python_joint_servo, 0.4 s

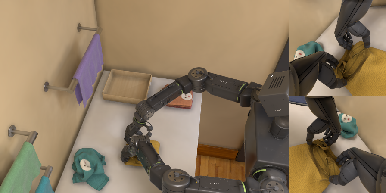R joints 77 32 -91 76 76 -56 23, 601 -118 839, -25 -2 -97, 88 42 -24, 41, tips 12 12 105, 18 66 105, 3 65 105, -10 63 102, -24 66 92. L joints 90 9 -114 68 82 -49 55, 594 -25 839, -25 -2 -97, -94 25 24, 41, tips 13 -12 105, 18 -66 105, 3 -66 106, -11 -63 102, -24 -66 92. Torso joints 694. Base. Camera 395 707 2121, 13 -65 -75, -98 -19 0
right.servo_j([1.342, 0.553, -1.588, 1.320, 1.334, -0.979, 0.408])
right.gripper.move(0.041)
right.move_thumb(0.012, 0.012, 0.105)
right.move_index(0.018, 0.066, 0.105)
right.move_middle(0.003, 0.065, 0.105)
right.move_ring(-0.010, 0.063, 0.102)
right.move_little(-0.024, 0.066, 0.092)
left.servo_j([1.564, 0.151, -1.990, 1.191, 1.425, -0.849, 0.955])
left.gripper.move(0.041)
left.move_thumb(0.013, -0.012, 0.105)
left.move_index(0.018, -0.066, 0.105)
left.move_middle(0.003, -0.066, 0.106)
left.move_ring(-0.011, -0.063, 0.102)
left.move_little(-0.024, -0.066, 0.092)
torso.move(0.694)
base.move(0.000, 0.000, 0.000)

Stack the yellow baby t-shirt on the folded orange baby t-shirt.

right.servo_j([1.320, 0.559, -1.569, 1.299, 1.294, -0.885, 0.393])
right.gripper.move(0.040)
right.move_thumb(0.012, 0.013, 0.105)
right.move_index(0.017, 0.066, 0.105)
right.move_ring(-0.011, 0.067, 0.102)
right.move_little(-0.023, 0.068, 0.092)
left.servo_j([1.562, 0.165, -2.003, 1.191, 1.331, -0.776, 1.006])
left.move_thumb(0.013, -0.013, 0.105)
left.move_index(0.018, -0.065, 0.106)
left.move_ring(-0.011, -0.066, 0.102)
left.move_little(-0.023, -0.067, 0.092)
